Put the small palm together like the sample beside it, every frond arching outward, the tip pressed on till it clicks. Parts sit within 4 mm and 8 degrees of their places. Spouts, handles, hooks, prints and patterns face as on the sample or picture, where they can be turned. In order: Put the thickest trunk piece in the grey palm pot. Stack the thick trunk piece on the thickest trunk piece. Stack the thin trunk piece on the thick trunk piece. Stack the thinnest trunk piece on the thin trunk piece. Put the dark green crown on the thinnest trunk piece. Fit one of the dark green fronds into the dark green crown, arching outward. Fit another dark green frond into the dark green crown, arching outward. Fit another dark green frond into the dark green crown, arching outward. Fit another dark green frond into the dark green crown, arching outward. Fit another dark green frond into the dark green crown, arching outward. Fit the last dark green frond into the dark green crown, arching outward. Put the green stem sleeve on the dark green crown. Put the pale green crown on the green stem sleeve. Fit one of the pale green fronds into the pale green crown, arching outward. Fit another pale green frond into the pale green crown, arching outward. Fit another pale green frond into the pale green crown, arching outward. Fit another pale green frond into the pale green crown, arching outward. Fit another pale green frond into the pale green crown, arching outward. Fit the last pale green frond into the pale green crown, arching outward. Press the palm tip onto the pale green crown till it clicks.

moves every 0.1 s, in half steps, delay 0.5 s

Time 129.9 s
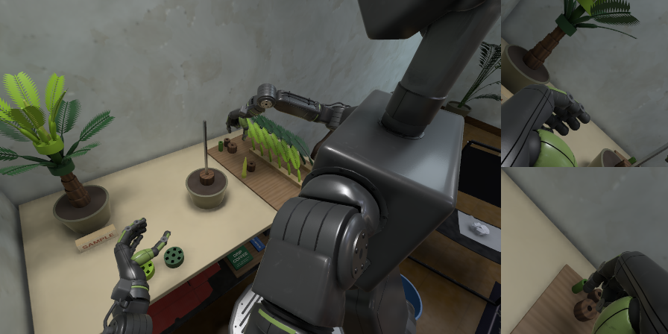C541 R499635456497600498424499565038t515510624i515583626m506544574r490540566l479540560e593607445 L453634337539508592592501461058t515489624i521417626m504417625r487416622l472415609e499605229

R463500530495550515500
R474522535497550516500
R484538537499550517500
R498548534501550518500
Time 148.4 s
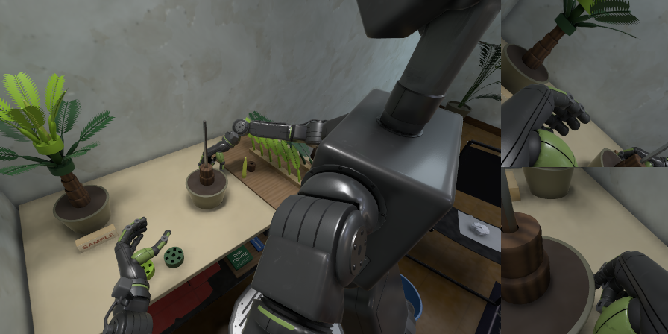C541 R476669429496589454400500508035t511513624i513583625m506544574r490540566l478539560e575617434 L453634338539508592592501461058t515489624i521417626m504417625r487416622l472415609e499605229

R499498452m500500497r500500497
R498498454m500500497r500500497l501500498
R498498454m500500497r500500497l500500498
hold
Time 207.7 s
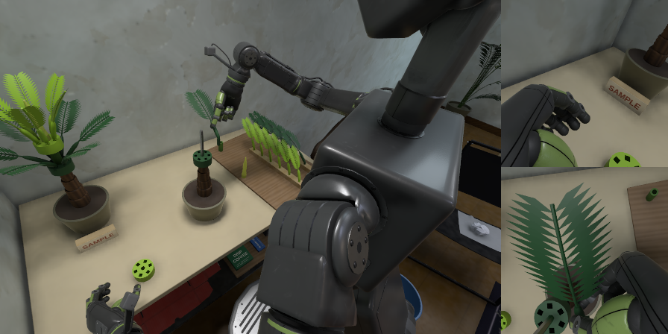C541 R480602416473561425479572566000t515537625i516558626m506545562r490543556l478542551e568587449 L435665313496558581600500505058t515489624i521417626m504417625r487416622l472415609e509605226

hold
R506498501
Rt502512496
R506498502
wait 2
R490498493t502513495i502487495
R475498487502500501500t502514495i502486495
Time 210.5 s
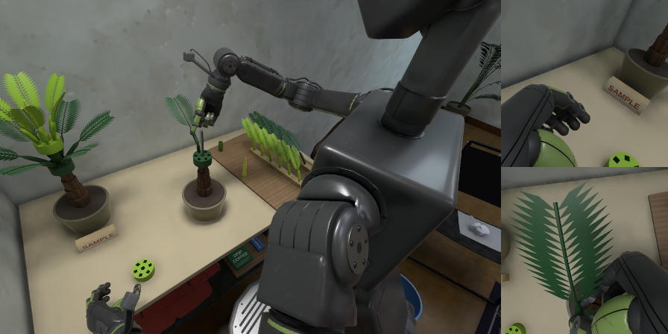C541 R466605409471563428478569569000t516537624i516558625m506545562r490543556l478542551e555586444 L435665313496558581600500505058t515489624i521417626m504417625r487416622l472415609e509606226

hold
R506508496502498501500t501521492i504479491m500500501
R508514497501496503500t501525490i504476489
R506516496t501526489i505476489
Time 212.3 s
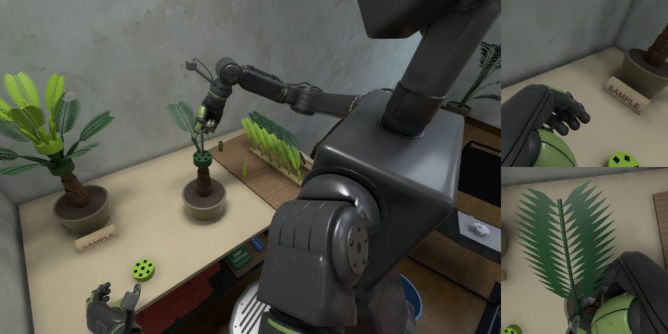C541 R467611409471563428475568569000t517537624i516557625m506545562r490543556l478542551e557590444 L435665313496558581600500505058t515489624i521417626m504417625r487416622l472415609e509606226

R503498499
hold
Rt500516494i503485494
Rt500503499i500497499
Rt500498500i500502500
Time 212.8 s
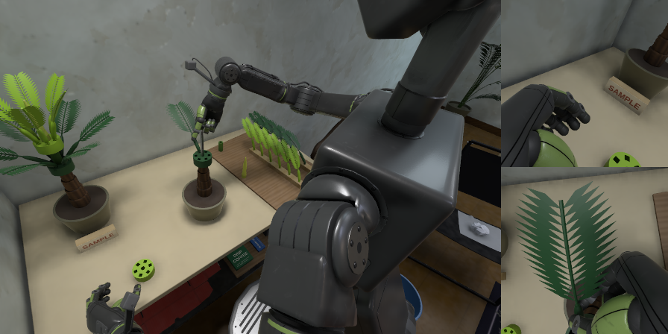C541 R467611409472563428475568569000t516537624i516557625m506545562r490543556l478542551e557590444 L435665313496558581600500505058t515489624i521417626m504417625r487416622l472415609e509606226

Rt500496500i499504500
Rt500492500i499508500m500500502r500499501l500499501
Rt499491500i499508500r500499502
Rt500494500i500505500m500499507r500498506l501498505
Rt499498500i500501500m500499504r500499504l501499504
R505494504m500499507r500498504l501499506
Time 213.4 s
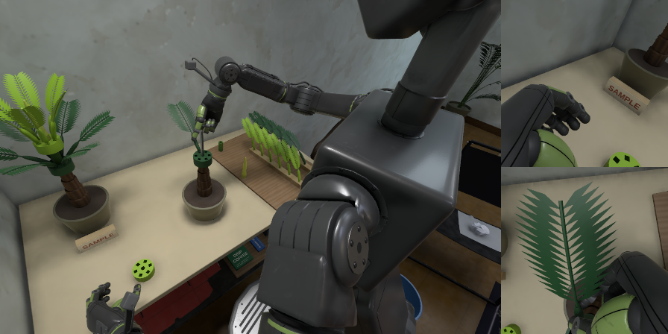C541 R467611409472563428475568569002t516535625i516559625m506545562r490543556l478542551e557590444 L435665313496558581600500505058t515489624i521417626m504417625r487416622l472415609e509606226

R511486516m500500505r500499505
R513478525m500500505l500499504
R514476528500502500500r500501503l500500502
R512480523m500500502r500500502
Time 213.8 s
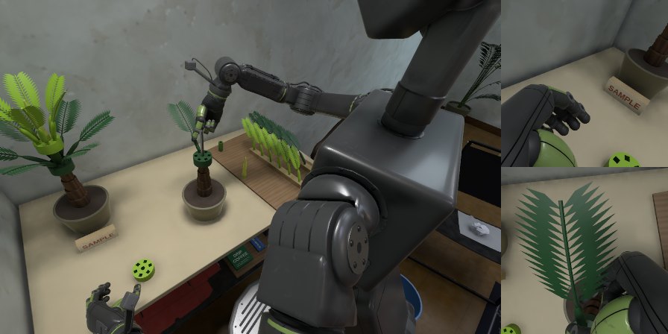C541 R467611409472563428475568569014t515526624i515567625m506544567r490541559l478540554e557590444 L435665313496558581600500505058t515489624i521417626m504417625r487416622l472415609e509606226

Rr500500501
hold
hold
hold
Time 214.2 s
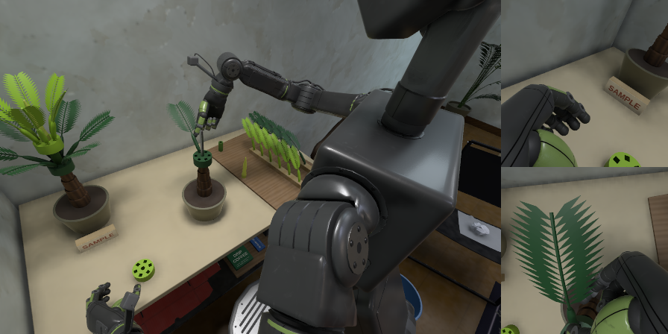C541 R468608413471563428475568569013t515527625i515567625m507544573r490540565l478539559e558589445 L435665313496558581600500505058t515489624i521417626m504417625r487416622l472415609e509606226

hold
Re505482509
Re512460518
Re515452520
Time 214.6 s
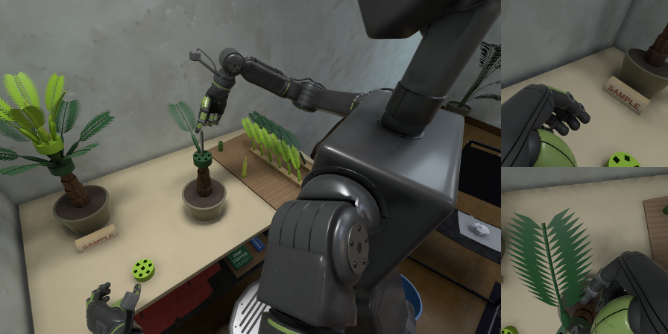C541 R469606415471563428476568569013t515527625i515567625m507543574r490540566l478539559e559587446 L435665313496558581600500505058t515489624i521417626m504417625r487416622l472415609e509606226

Re513450516
Re507444514
Re508444512
R504498502e509450508
Re504448506
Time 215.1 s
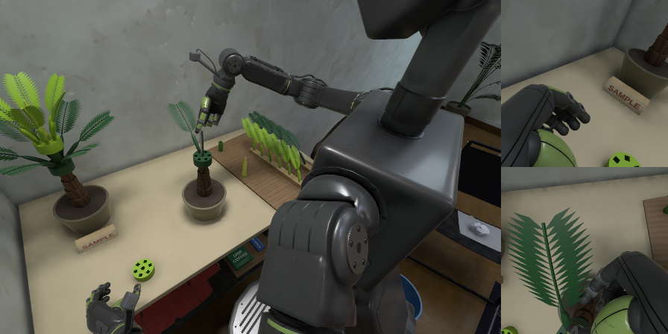C541 R469606415471563428476568569013t515527625i515566625m507543574r490540566l478539559e561583448 L435665313496558581600500505058t515489624i521417626m504417625r487416622l472415609e508606226

Re507448503
hold
hold
hold
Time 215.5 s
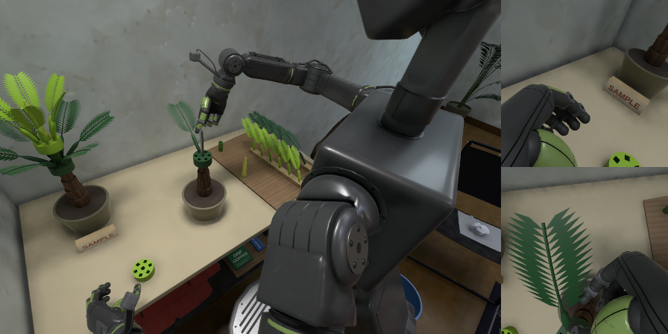C541 R469606415471563428476568569013t515527625i515566625m507543574r490540566l478539559e563572451 L435665313496558581600500505058t515489624i521417626m504417625r487416622l472415609e508606226

hold
hold
R518502510
R533506519501502498500
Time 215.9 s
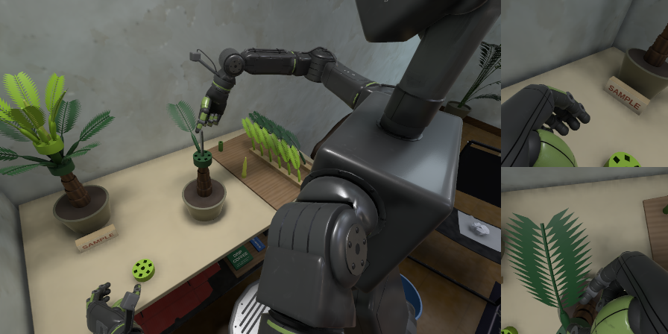C541 R469606415471563428475568569013t515527625i515566625m507543574r490540566l478539560e564562452 L435664313496558581600500505058t515489624i521417626m504417625r487416622l472415609e508606225

R554510532503504497500e549496517
R569514541504506495500e566494520
R583516549508508492500
R597520553511512490500
R601518553511514490500
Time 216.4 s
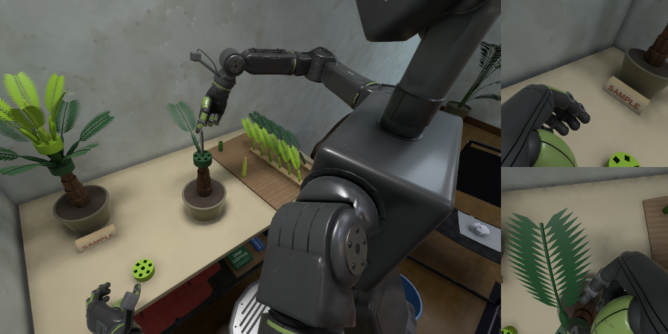C541 R470607415471563428476568569013t515527625i515566625m507543574r490540566l478539560e565563452 L435665313496558581600500505058t515489624i521417626m504417625r487416622l472415609e508606226

R603520553510514487500
R602522551511514485500
R600524550510514487500
R599526547510514487500e581498489
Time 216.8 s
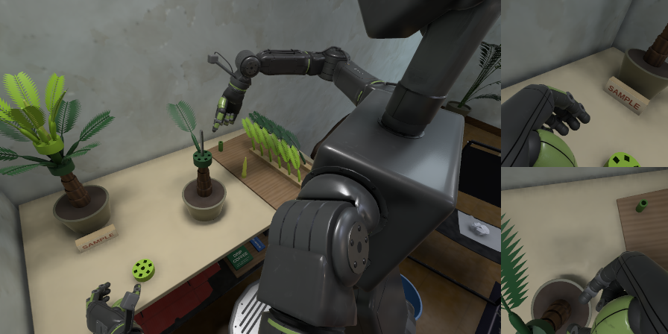C541 R484610424470567432481566573013t515527625i515566625m507543574r490540566l478539560e578562456 L435664313496558581600500505058t515489624i521417626m504417625r487416622l472415609e509606226

R599528547511514485500
R597530547511514485500
R599534547509514484500
R597538547508512486500
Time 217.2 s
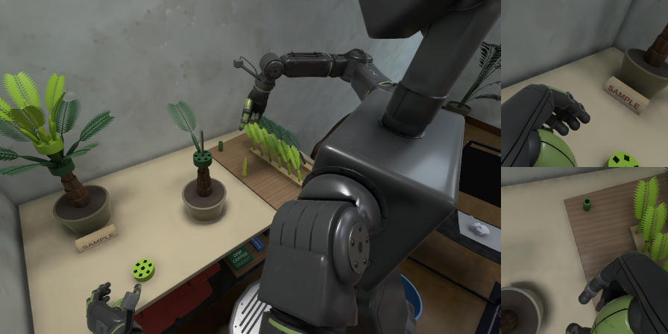C541 R506615436470575441496561579013t515527625i515566625m507543574r490540566l478539559e598563458 L435664313496558581600500505058t515489624i521417626m504417625r487416622l472415609e508606226

R596542546508512486500
R591546546509514484500
R589550545507516483500
R588556545507514483500
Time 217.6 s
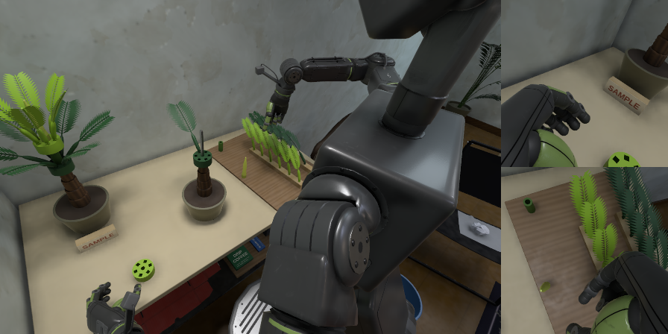C541 R528622447472582451511554584013t515527625i515566625m507543574r490540566l478539560e616563455 L435664313496558581600500505058t515489624i521417626m504417625r487416622l472415609e508606226

R584560543506512485500
R580566541505510489500
R574570536504508491500
R558568527
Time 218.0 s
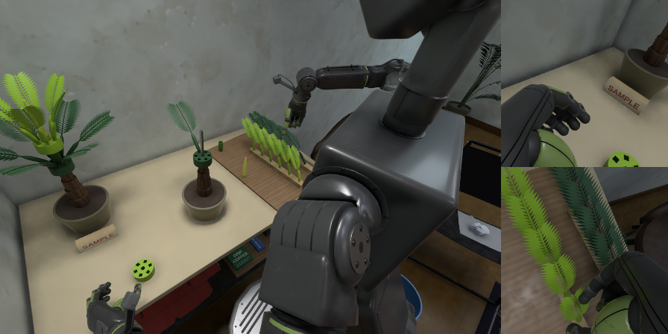C541 R547630457476587457523548585013t515527625i515566625m507543574r490540566l478539559e630565449 L435664313496558581600500505058t515489624i521417626m504417625r487416622l472415609e508606226

R540560518503502499500
R523546508
R511532500
R503516499
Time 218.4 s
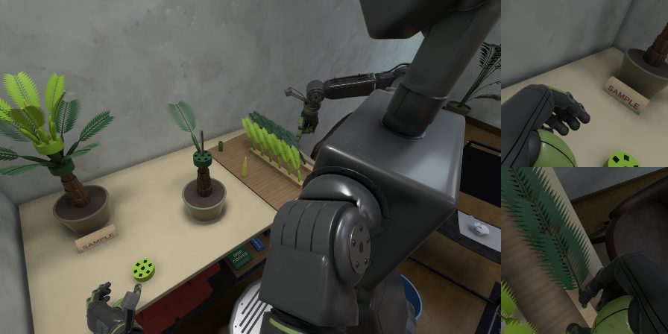C541 R566643467482591464537541584013t515527625i515566625m507543574r490540566l478539559e638566444 L435664313496558581600500505058t515489624i521417626m504417625r487416622l472415609e508606226

hold
hold
hold
hold
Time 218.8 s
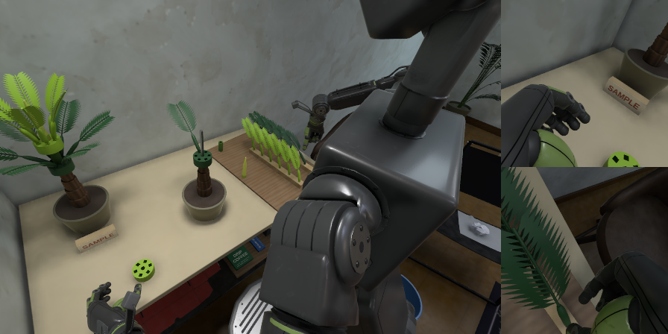C541 R578659472483592466540538583013t515527625i515566625m507543574r490540566l478539559e639566444 L435664313496558581600500505058t515489624i521417626m504417625r487416622l472415609e508606226

hold
R496498498
hold
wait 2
R494514498
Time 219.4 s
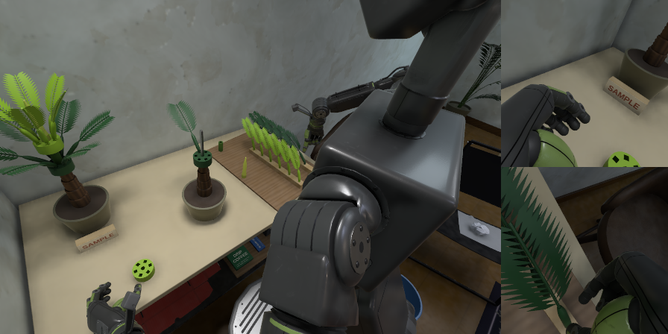C541 R579661472483593466540538583013t515527625i515566625m507543574r490540566l478539559e638567444 L435664313496558581600500505058t515489624i521417626m504417625r487416622l472415609e508606226

R492528494
R491532492
R493528491
R498516495
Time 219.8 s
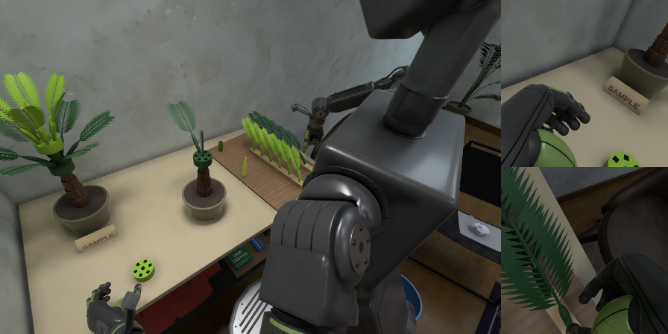C541 R578661472483593466540538583013t515527625i515566625m507543574r490540566l478539559e638567444 L435664313496558581600500505058t515489624i521417626m504417625r487416622l472415609e508606226

R499504497
hold
hold
Rt500506500i500495500
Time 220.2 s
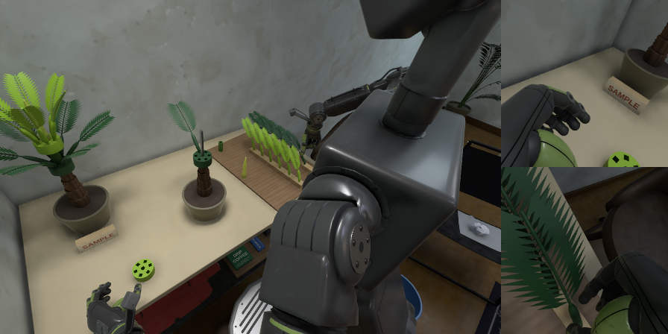C541 R577667471483592466540538583013t515527625i515566625m507543574r490540566l478539559e635568446 L435664313496558581600500505058t515489624i521417626m504417625r487416622l472415609e508606226

hold
Ri500495500
Rt500505500i501495500
Rt500505500i501495500
Rt500505500i501495500
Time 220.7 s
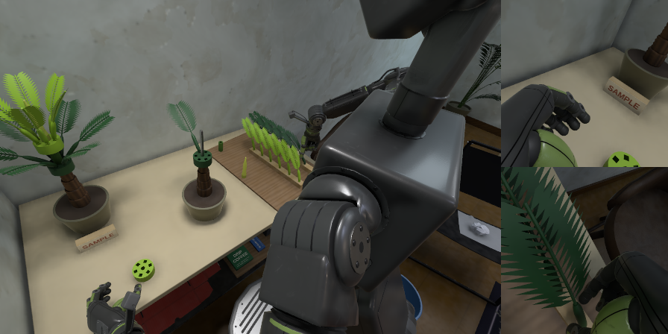C541 R576668470483593466540538583013t515527625i515566625m507543574r490540566l478539559e634569447 L435664313496558581600500505058t515489624i521417626m504417625r487416622l472415609e508606226

Rt500501500i500499500
Rt500505498i500495498m500500499r500500499
Rt501510496i501491496m500500497r500500497l501500497
Rt501512496i502488496
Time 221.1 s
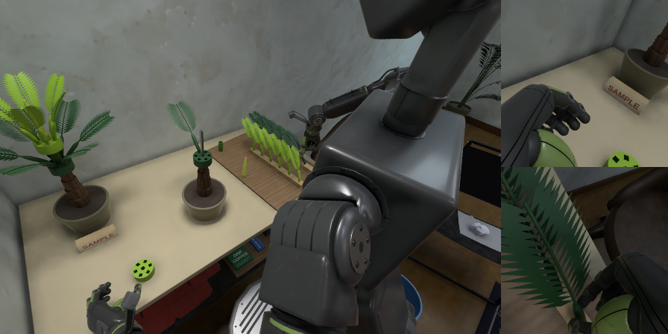C541 R576668470483593466540538583003t515534625i516560626m507544574r490540566l478539559e634569447 L435664313496558581600500505058t515489624i521417626m504417625r487416622l472415609e508606226

Ri502489496m500500497r500500497
Rm500500497r500500497l501500498
Rm500500497l501500498
Rm500500497r500500497l500500498
Rm500500497r500500497l500500498
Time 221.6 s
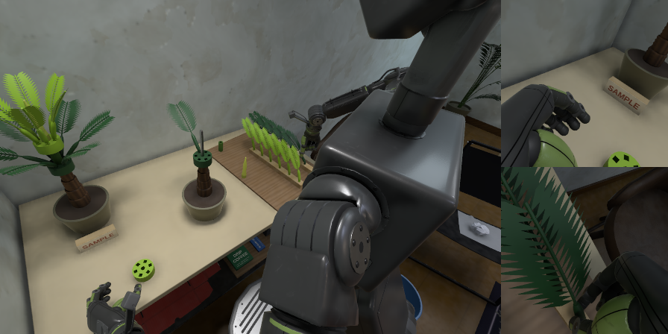C541 R576668470483593466540538583000t515536624i516558625m507544572r490540564l479539558e634569447 L435664313496558581600500505058t515489624i521417626m504417625r487416622l472415609e508606226

R500496500
R500484500m500500497r500501497l500501498
R500472500
R501464498m500500497l500501498
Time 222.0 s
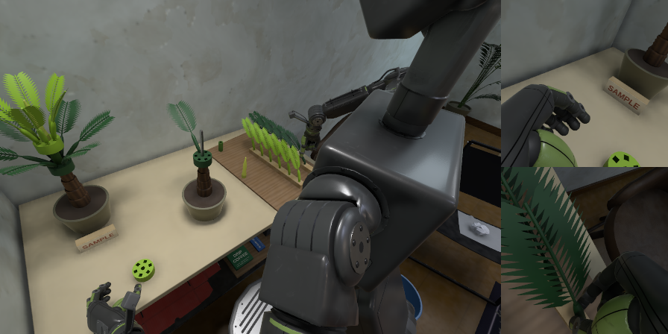C541 R576668470483593466540538583000t515536624i516558625m507544569r490540561l479540555e634569447 L435664313496558581600500505058t515489624i521417626m504417625r487416622l472415609e508606226

R499458497
R496444494500494500500m500501498r500501499l500501499
R496428489500490500500
R489408480500482500500
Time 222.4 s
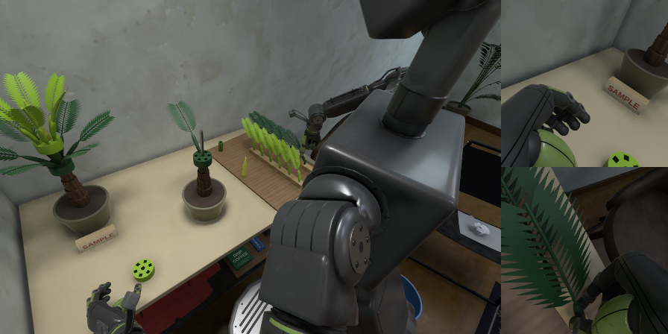C541 R577666470483593466540538583000t515536624i516558625m507544566r490540558l479540553e634569446 L435664313496558581600500505058t515489624i521417626m504417625r487416622l472415609e508606226

R482394471500472500500r499502499e532494477
R473390462500462500500e523500482 Le501502498
R463392455500456500500
R453394453499454502500
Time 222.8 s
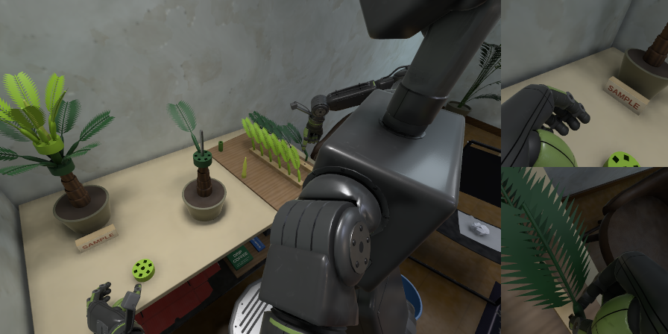C541 R576658470484593466539538584000t515536624i516558625m507544563r490541557l478541552e639566444 L435664313496558581600500505058t515489624i521417626m504417625r487416622l472415609e508606226

R444402449497452501500
R436408446498452499500
R432412445500454500500
R426416444499454502500e430480541
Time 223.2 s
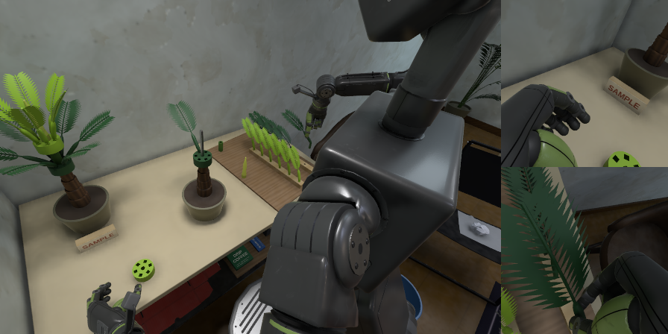C541 R572633462492593464518537591001t515536624i516558625m507545563r490543556l478542551e645565439 L435664313496558581600500505058t515489624i521417626m504417625r487416622l472415609e508606226

R422422444497454501500e416470542
R416428446497456501500e406464540
R413432445499456502500e396462533
R409432443499454502500e390460527
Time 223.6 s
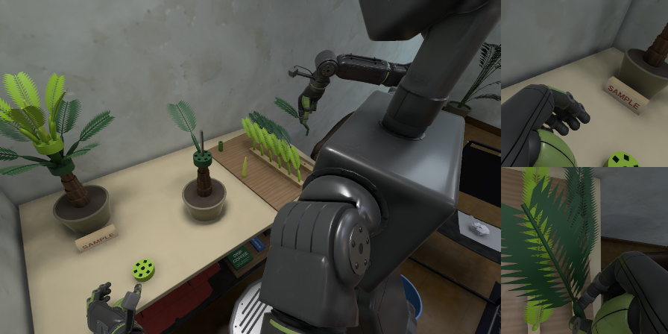C541 R560612451505593463485537592001t515536624i516558625m507545563r490543556l478542551e640564443 L435664313496558581600500505058t515489624i521417626m504417625r487416622l472415609e508606226

R408438445499454502500e386462516
R406444444497456501500e388460506
R405446443497456501500
R402448444499456502500
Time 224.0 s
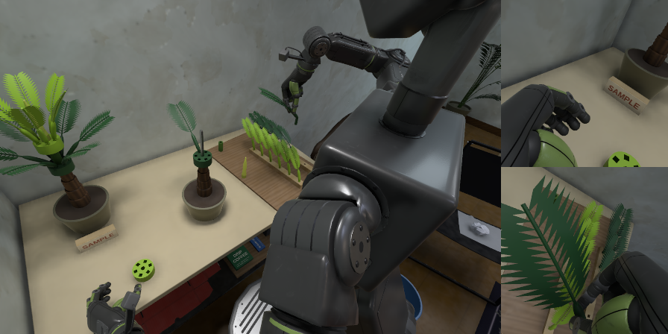C541 R543595439517593467454537581001t515536624i516558625m507545563r490543556l478542551e622558452 L435664313496558581600500505058t515489624i521417626m504417625r487416622l472415609e509606226

R401452446499456502500t502512496
R401456446499454502500
R399458445499454502500
R399460445498456504500e398474449
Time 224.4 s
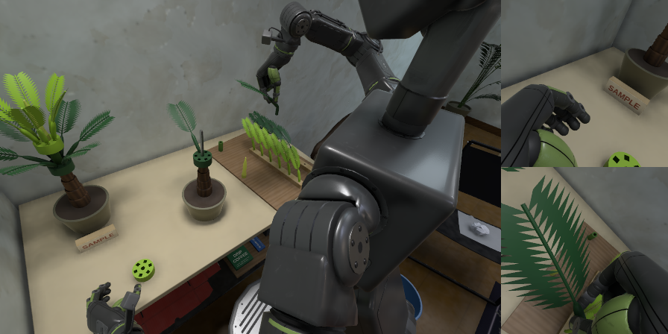C541 R522582427527593474429538560001t515536624i516558625m507545563r490543556l478542551e597549456 L435664313496558581600500505058t515489624i521417626m504417625r487416622l472415609e509606226

R398464445498458504500e402474440
R397468446499466502500
R396472448499474502500
R397480446501484503500
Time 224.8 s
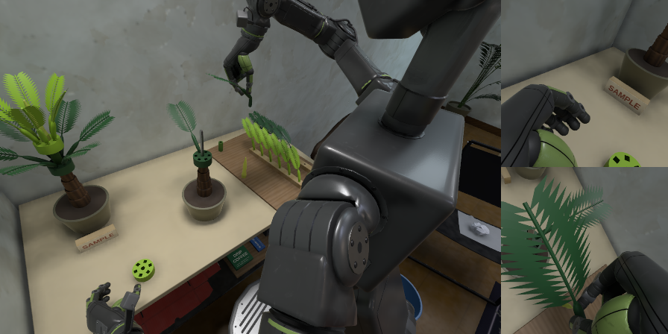C541 R500572415535592484413538532001t515536624i516558625m507545563r490543556l478542551e572543451 L435665313496558581600500505058t515489624i521417626m504417625r487416622l472415609e509606226

R403492447501492503500
R434528452
R470568463e475530483
R509596484e504542530
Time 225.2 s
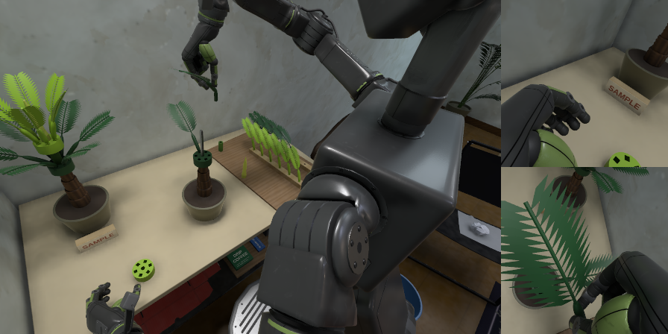C541 R477564403538592494408538505000t515536624i516558625m507545563r490543556l478542551e549537438 L435665313496558581600500505058t515489624i521417626m504417625r487416622l472415609e509606226

R535604500
R535598504
R523582501
R512560498
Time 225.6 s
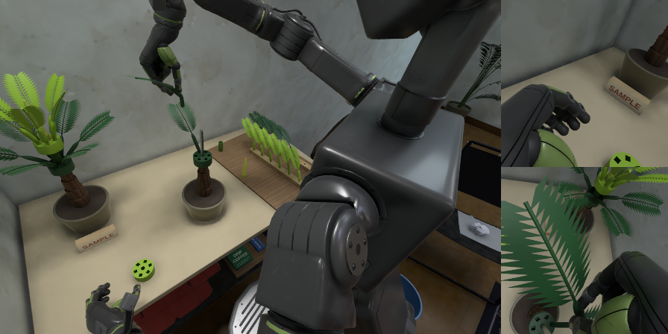C541 R458567391538592497407538499000t515536624i516558625m507545563r490543556l478542551e531537419 L435665312496558582600500505058t515489624i521417626m504417625r487416622l472415609e509606226

R507538499
R504516500
R506504502
hold
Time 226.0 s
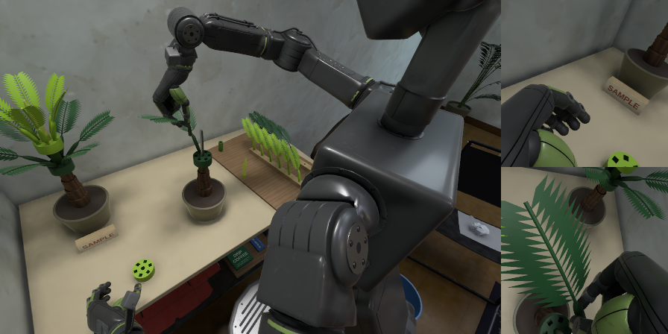C541 R463587391537593496407537500000t515536624i516558625m507545563r490543556l478542551e534547428 L435664313496558581600500505058t515489624i521417626m504417625r487416622l472415609e509606226

hold
hold
hold
hold
